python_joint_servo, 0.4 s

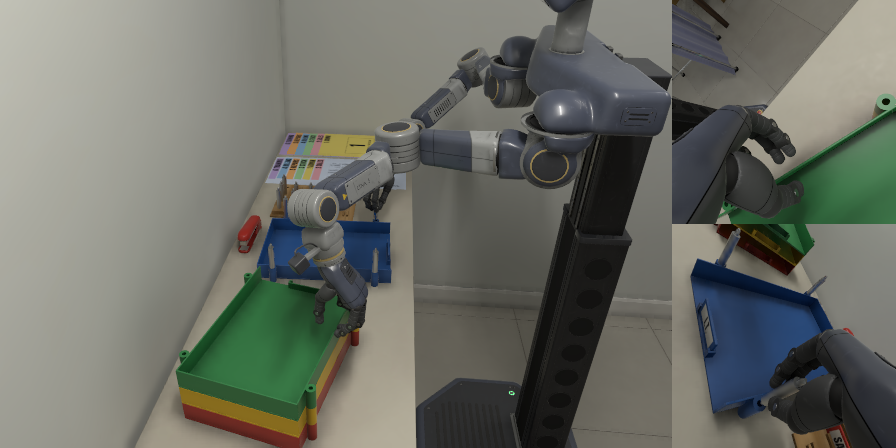R joints 77 81 -123 110 84 -19 -23, 408 -199 87, 11 8 -99, 63 77 13, 6, tips 15 36 124, 24 57 125, 6 57 125, -10 43 56, -22 42 51. L joints -15 83 89 74 -99 -94 108, 474 400 165, 33 -8 -94, 91 -22 34, 26, tips 16 -26 125, 24 -67 126, 7 -67 125, -10 -40 67, -22 -39 60. Torso joints 673. Base. Camera 383 1202 868, 9 -85 -52, -99 -10 0
right.servo_j([1.340, 1.418, -2.152, 1.923, 1.462, -0.328, -0.398])
right.gripper.move(0.006)
right.move_thumb(0.015, 0.036, 0.124)
right.move_index(0.024, 0.057, 0.125)
right.move_middle(0.006, 0.057, 0.125)
right.move_ring(-0.010, 0.043, 0.056)
right.move_little(-0.022, 0.042, 0.051)
left.servo_j([-0.268, 1.443, 1.561, 1.284, -1.727, -1.637, 1.884])
left.gripper.move(0.026)
left.move_thumb(0.016, -0.026, 0.125)
left.move_index(0.024, -0.067, 0.126)
left.move_middle(0.007, -0.067, 0.125)
left.move_ring(-0.010, -0.040, 0.067)
left.move_little(-0.022, -0.039, 0.060)
torso.move(0.673)
base.move(0.000, 0.000, 0.000)

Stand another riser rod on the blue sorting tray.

right.servo_j([1.336, 1.385, -2.178, 1.896, 1.438, -0.311, -0.407])
right.gripper.move(0.000)
right.move_thumb(0.015, 0.044, 0.121)
right.move_index(0.023, 0.054, 0.124)
right.move_middle(0.006, 0.051, 0.122)
left.servo_j([-0.268, 1.442, 1.562, 1.283, -1.726, -1.636, 1.885])
left.move_thumb(0.015, -0.026, 0.125)
left.move_little(-0.021, -0.039, 0.060)
